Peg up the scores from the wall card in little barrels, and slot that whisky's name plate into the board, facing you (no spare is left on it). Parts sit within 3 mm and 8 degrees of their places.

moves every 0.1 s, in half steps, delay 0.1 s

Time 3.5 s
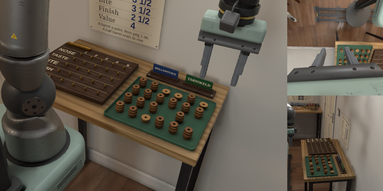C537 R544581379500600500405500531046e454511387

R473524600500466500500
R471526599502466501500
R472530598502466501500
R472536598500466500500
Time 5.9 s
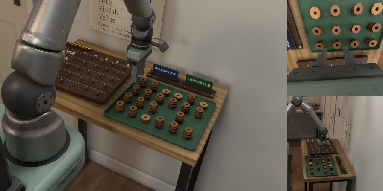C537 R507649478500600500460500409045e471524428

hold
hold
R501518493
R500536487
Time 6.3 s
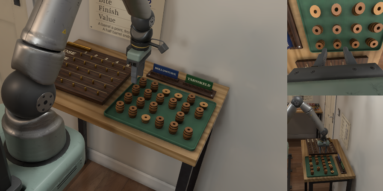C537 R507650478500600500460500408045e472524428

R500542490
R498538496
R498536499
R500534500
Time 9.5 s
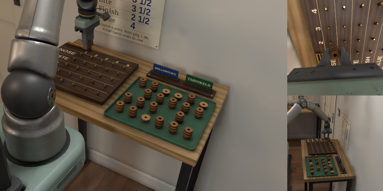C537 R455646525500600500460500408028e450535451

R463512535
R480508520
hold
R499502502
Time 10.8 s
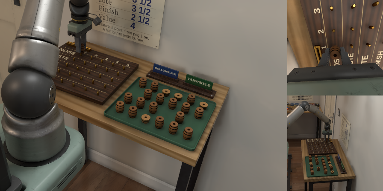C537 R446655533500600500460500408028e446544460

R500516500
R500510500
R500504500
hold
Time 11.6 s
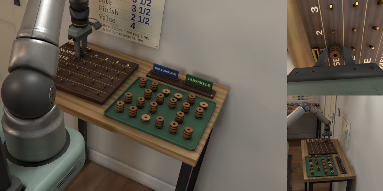C537 R446659533500600500460500408040e446546461

hold
R500494500
R500482500
R503466500
R505454496
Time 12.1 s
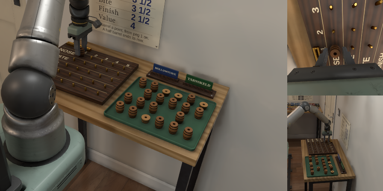C537 R446657533500600500460500408040e446545461

R520456488500500500506
R542470472
R566484458e523472470
R581492449
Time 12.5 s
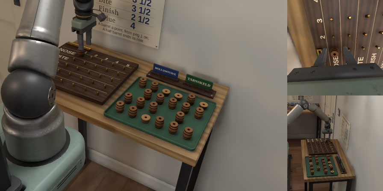C537 R453649529500600500460500408046e448539455

R587496443
R591498442
R588500442
R588500442
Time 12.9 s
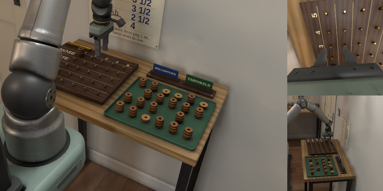C537 R472648517500600500460500408046e456534448

R588500442
R588500442
R587504444
R588506442
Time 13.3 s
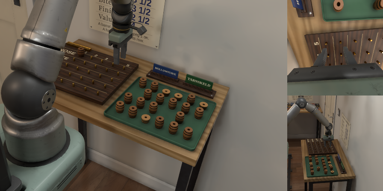C537 R489648506500600500460500408046e465530441

R584514444
R576520451e533506493
R559526463e527510498
R541524474
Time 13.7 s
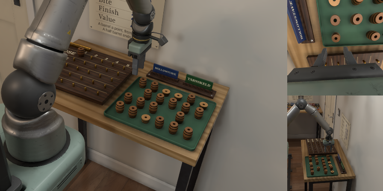C537 R509651493500600500460500408046e474530437

R522518484
R508508493
hold
hold
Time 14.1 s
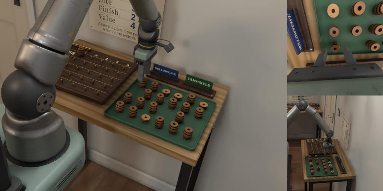C537 R513655490500600500460500408046e477532437

hold
hold
hold
R500500503
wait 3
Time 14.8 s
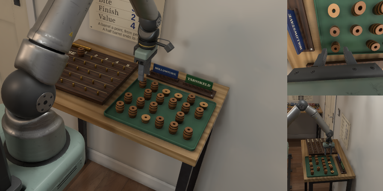C537 R513655490500600500460500408046e477532437

R498516499
R498532499
R500538500
R500534500
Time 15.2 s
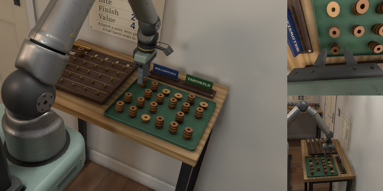C537 R513658490500600500460500408046e478533438

R500522500
R500512500
R500504500
hold
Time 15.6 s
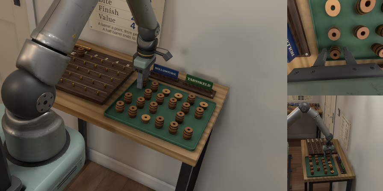C537 R513663490500600500460500408046e480536441

R500500500
hold
R500500500500500500460
R500500500500500500460
R500500500500500500469
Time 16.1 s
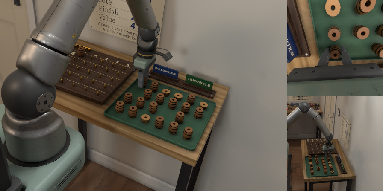C537 R513664490500600500460500408029e480536441

hold
R500498500
R500484500
R500466500
R495450504
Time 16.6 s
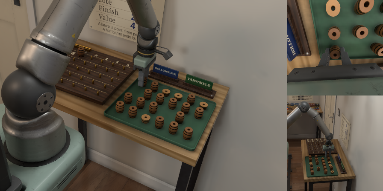C537 R513662490500600500460500408028e480536440

R487440510
R467440523
R446450537
R429466549
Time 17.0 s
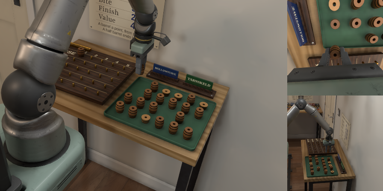C537 R508649493500600500460500409028e475530436

R420482557
R418492560
R416500559
R415502558
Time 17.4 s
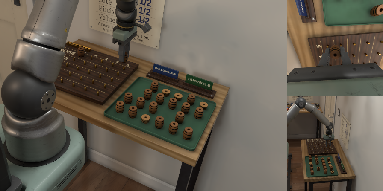C537 R490645506500600500460500408028e466529439

R415502558e460516535
R416502559e459518536
R416504559
R425508554
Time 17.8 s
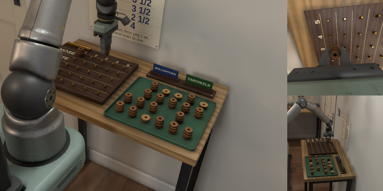C537 R471645519500600500460500408028e458532446

R434512545
R453512534
R470510522
R484506511
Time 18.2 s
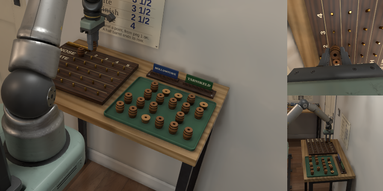C537 R459648528500600500460500408028e452537453

hold
hold
hold
hold
R500516500
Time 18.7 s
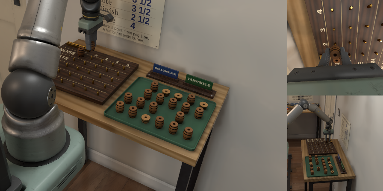C537 R458648528500600500460500408028e451538454

R500532500
R500534500
R498528499
R500524500
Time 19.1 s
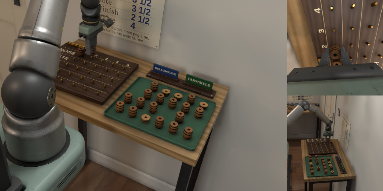C537 R458653528500600500460500408028e452541456

R500524500
R500518500
R500512500
R500506500
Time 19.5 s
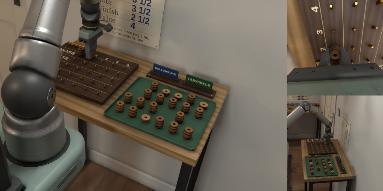C537 R457659528500600500460500408028e452543458

hold
hold
hold
R500500500499500502512
hold
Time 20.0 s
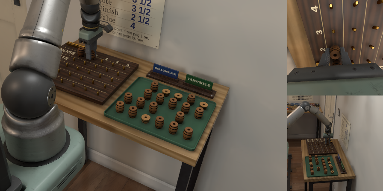C537 R457659528500600500460500408028e452543458

hold
hold
R500494500
R500482500
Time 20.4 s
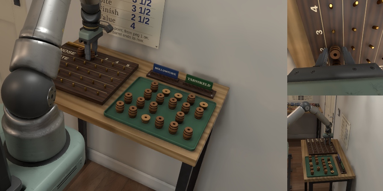C537 R457659528499600500460499408040e452543459

R501468498
R502456497
R512458481500500500506
R528470458
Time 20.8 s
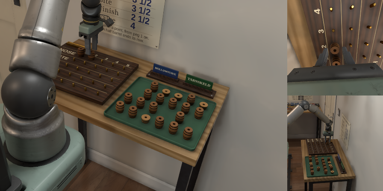C537 R458652527499600500460500408040e452540456

R542482436
R551490421
R553496415
R555498413e512466451
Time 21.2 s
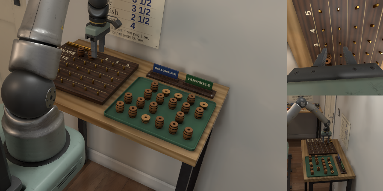C537 R468648513499600500460500408046e456532446

R555500413
R555500413498500499500
R556500415
R556500415
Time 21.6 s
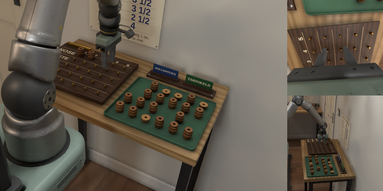C537 R478648496500600500460500408046e459525435

R555502413
R555506413
R553514419
R546522427
